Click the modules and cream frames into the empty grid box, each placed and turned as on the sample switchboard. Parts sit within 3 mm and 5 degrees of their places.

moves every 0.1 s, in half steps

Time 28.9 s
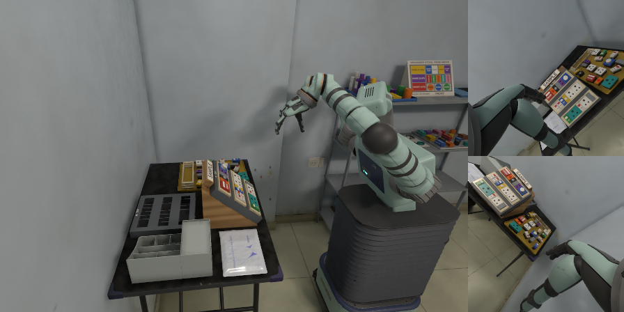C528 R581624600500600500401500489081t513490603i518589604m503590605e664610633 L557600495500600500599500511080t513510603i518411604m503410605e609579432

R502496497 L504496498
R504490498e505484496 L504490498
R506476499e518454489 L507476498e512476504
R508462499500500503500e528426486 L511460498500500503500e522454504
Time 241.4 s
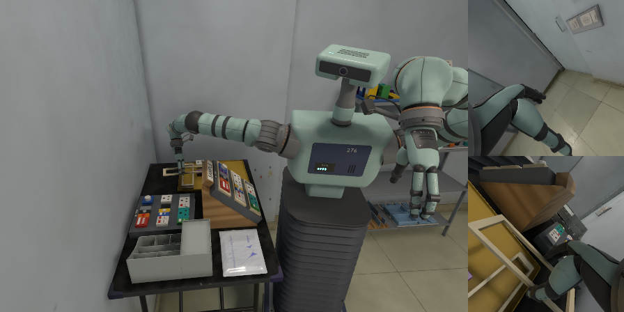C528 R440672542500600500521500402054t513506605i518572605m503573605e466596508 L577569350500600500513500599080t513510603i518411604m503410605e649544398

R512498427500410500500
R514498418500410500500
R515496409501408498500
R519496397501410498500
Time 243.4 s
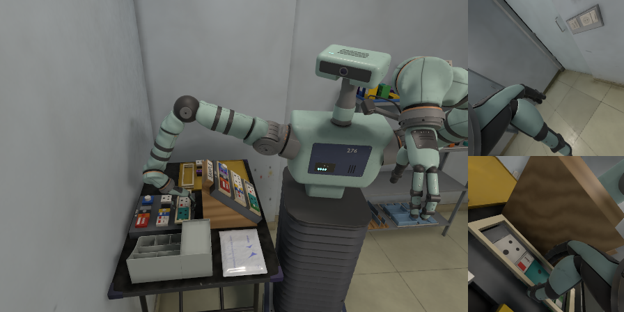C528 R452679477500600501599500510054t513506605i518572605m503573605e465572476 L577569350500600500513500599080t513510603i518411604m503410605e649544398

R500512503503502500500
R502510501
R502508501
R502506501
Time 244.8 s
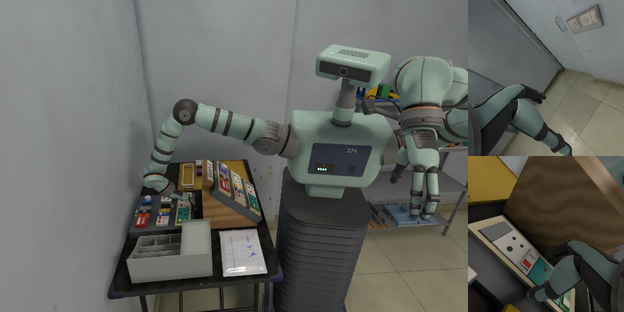C528 R452682478500600502600500510059t513503605i518575606m503575606e463575477 L577569350500600500513500599080t513510603i518411604m503410605e649544398

R502488501t500495500i500504500m500505500
R502482501t500496500
R502482501
R503484502
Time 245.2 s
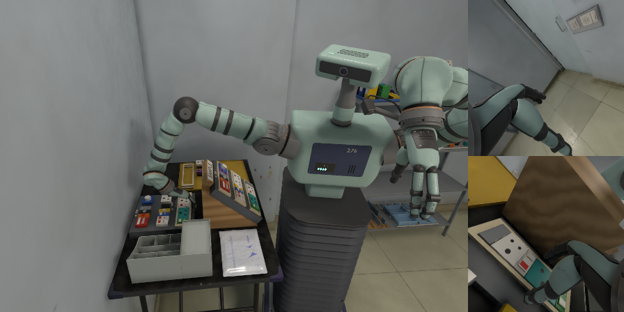C528 R452680477499600502600500510067t513499605i518578606m503579606e464573476 L577569350500600500513500599080t513510603i518411604m503410605e649544398

hold
R502494501
R502496501
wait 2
R500498520498498496500t500505500i500497500m500495500
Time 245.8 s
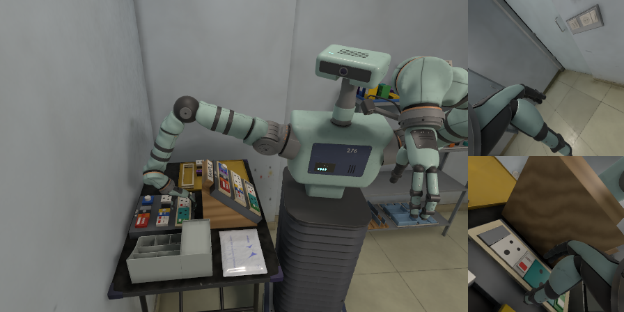C528 R452679478500600502600500510068t513499605i518578606m503580606e464572476 L577569350500600500513500599080t513510603i518411604m503410605e649544398

R498500536t500510500m500491500
R498502529498500496500t500504500i500497500m500496500
R502502511498500499500t500504500i500497500m500495500
R502504504t500503500i500496500
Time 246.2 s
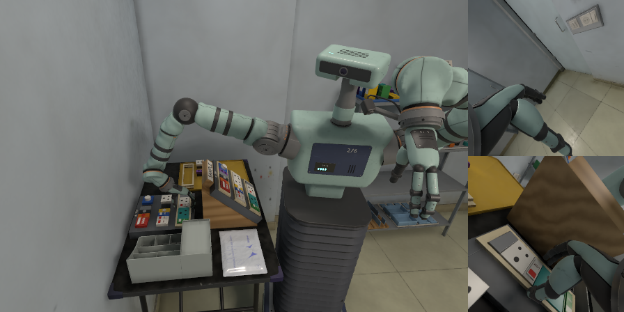C528 R451680482502600500599498510056t513505605i518575606m503573606e464574477 L577569350500600500513500599080t513510603i518411604m503410605e649544398

R502506501
R502508501i500496500
R502508501t500506500m500497499
R502510501
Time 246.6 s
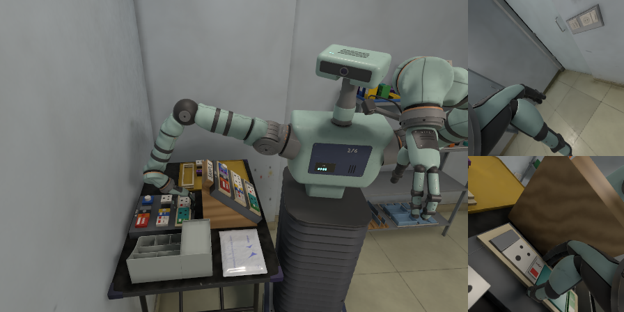C528 R451681482502600500599498510052t513507605i518572606m503571605e463576478 L578569350500600500513500599080t513510603i518411604m503410605e649544398

R502514501
R502518501
R502518501
R502514501
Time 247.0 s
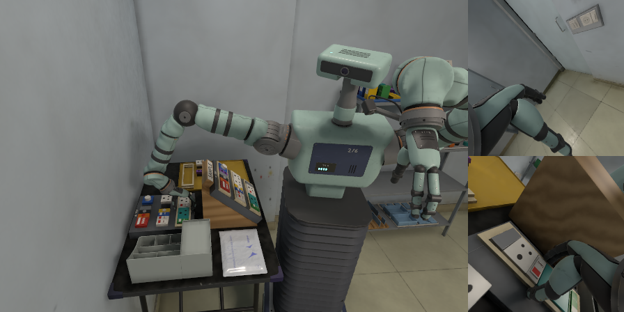C528 R451683482502600500599498510055t513505604i518573606m503573605e463577479 L578569350500600500513500599080t513510603i518411604m503410605e649544398

Rt500510500i500496500m500495500
R502500501t500511500i500495500
R500490503t500512500i500494500m500495500
R502484501t500513500m500494500
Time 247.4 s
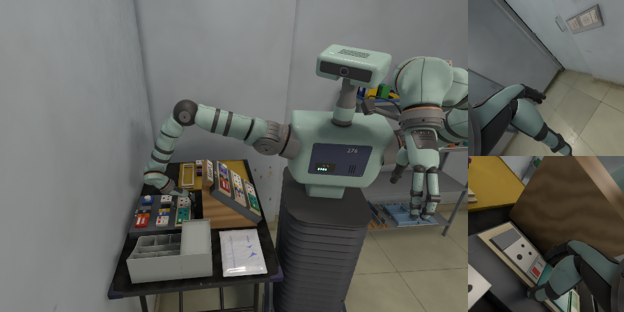C528 R451682482502600500599498511055t513505605i518573606m503573605e463576478 L577569350500600500513500599080t513510603i518411604m503410605e649544398

R503482502t501514499i499492500m500493499
hold
Rt500507499i500497499
R502496501t499493500i500504500m500503501
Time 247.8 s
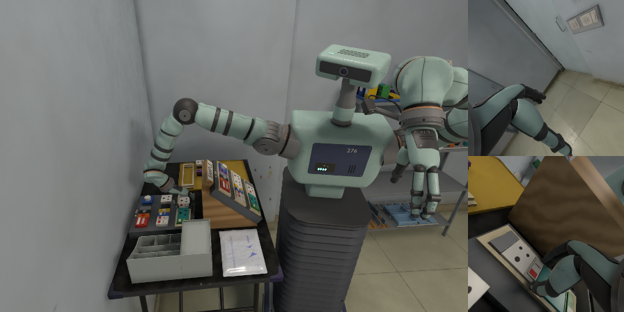C528 R451680482502600500599498510038t513515604i517565605m503566604e464574477 L577569350500600500513500599080t513510603i518411604m503410605e649544398

Rt499491500
Rt499490500i500504500
Rt500496500
Rt501500500m500501500
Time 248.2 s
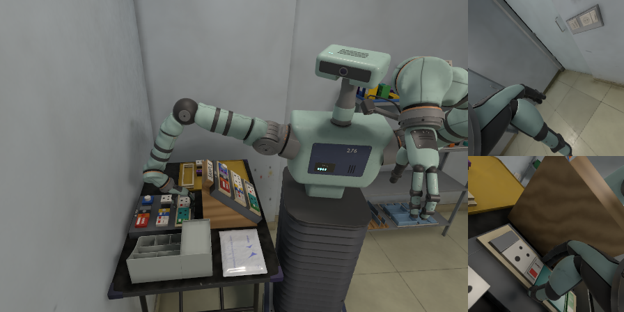C528 R451680482502600500599498510051t512506604i517570605m503570605e463575477 L577569350500600500513500599080t513510603i518411604m503410605e649544398

R503486502499500502500t500499500i500503500m500503500
R503474502499500504500t500499500
R503466502
R502464501
